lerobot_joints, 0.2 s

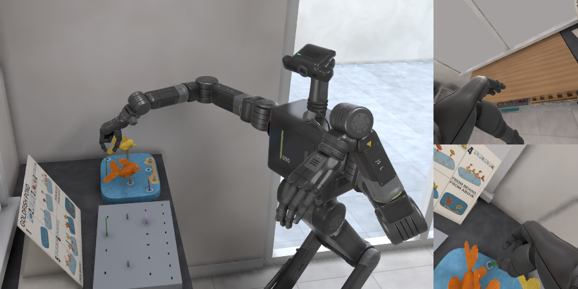R joints 97 87 -94 89 64 -56 39, 470 -611 198, 7 -7 -100, 87 -48 9, 9, tips 15 30 124, 16 64 125, 6 44 72, -10 41 65, -22 39 58. L joints 99 55 -38 89 71 -116 23, 454 379 483, 0 0 -100, -100 0 0, 96, tips 15 12 123, 21 -106 124, 4 -106 125, -13 -107 122, -28 -104 102. Torso joints 301. Base. Camera 1133 974 1089, -53 -71 -46, -81 59 3
{"right_j1.pos": 96.7, "right_j2.pos": 87.2, "right_j3.pos": -94.4, "right_j4.pos": 89.2, "right_j5.pos": 63.8, "right_j6.pos": -55.9, "right_j7.pos": 38.7, "right_grip.pos": 9, "right_thumb_x.pos": 15.1, "right_thumb_y.pos": 30.2, "right_thumb_z.pos": 124.3, "right_index_x.pos": 15.6, "right_index_y.pos": 63.8, "right_index_z.pos": 125.4, "right_middle_x.pos": 6.2, "right_middle_y.pos": 44.0, "right_middle_z.pos": 71.7, "right_ring_x.pos": -9.9, "right_ring_y.pos": 40.6, "right_ring_z.pos": 65.1, "right_little_x.pos": -21.6, "right_little_y.pos": 39.4, "right_little_z.pos": 58.3, "left_j1.pos": 99.0, "left_j2.pos": 54.8, "left_j3.pos": -37.9, "left_j4.pos": 89.5, "left_j5.pos": 71.3, "left_j6.pos": -115.6, "left_j7.pos": 22.7, "left_grip.pos": 100, "left_thumb_x.pos": 15.1, "left_thumb_y.pos": 12.0, "left_thumb_z.pos": 123.1, "left_index_x.pos": 21.1, "left_index_y.pos": -105.7, "left_index_z.pos": 124.2, "left_middle_x.pos": 4.0, "left_middle_y.pos": -106.2, "left_middle_z.pos": 125.3, "left_ring_x.pos": -12.5, "left_ring_y.pos": -106.9, "left_ring_z.pos": 121.5, "left_little_x.pos": -28.1, "left_little_y.pos": -104.4, "left_little_z.pos": 102.2, "t1.pos": 301.3, "forward.pos": 0.0, "left.pos": 0.0, "turn_left.pos": 0.0}

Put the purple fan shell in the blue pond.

{"right_j1.pos": 96.2, "right_j2.pos": 85.2, "right_j3.pos": -92.8, "right_j4.pos": 100.0, "right_j5.pos": 56.4, "right_j6.pos": -64.6, "right_j7.pos": 49.8, "right_grip.pos": 9, "right_thumb_x.pos": 15.2, "right_thumb_y.pos": 30.3, "right_thumb_z.pos": 124.3, "right_index_x.pos": 15.5, "right_index_y.pos": 63.6, "right_index_z.pos": 125.3, "right_middle_x.pos": 6.5, "right_middle_y.pos": 43.8, "right_middle_z.pos": 73.0, "right_ring_x.pos": -9.9, "right_ring_y.pos": 40.4, "right_ring_z.pos": 65.5, "right_little_x.pos": -21.4, "right_little_y.pos": 39.4, "right_little_z.pos": 59.2, "left_j1.pos": 99.0, "left_j2.pos": 54.8, "left_j3.pos": -37.9, "left_j4.pos": 89.5, "left_j5.pos": 71.3, "left_j6.pos": -115.6, "left_j7.pos": 22.7, "left_grip.pos": 100, "left_thumb_x.pos": 15.1, "left_thumb_y.pos": 12.0, "left_thumb_z.pos": 123.1, "left_index_x.pos": 21.1, "left_index_y.pos": -105.6, "left_index_z.pos": 124.2, "left_middle_x.pos": 4.0, "left_middle_y.pos": -106.2, "left_middle_z.pos": 125.3, "left_ring_x.pos": -12.5, "left_ring_y.pos": -106.9, "left_ring_z.pos": 121.5, "left_little_x.pos": -28.1, "left_little_y.pos": -104.4, "left_little_z.pos": 102.2, "t1.pos": 301.3, "forward.pos": 0.0, "left.pos": 0.1, "turn_left.pos": 0.0}
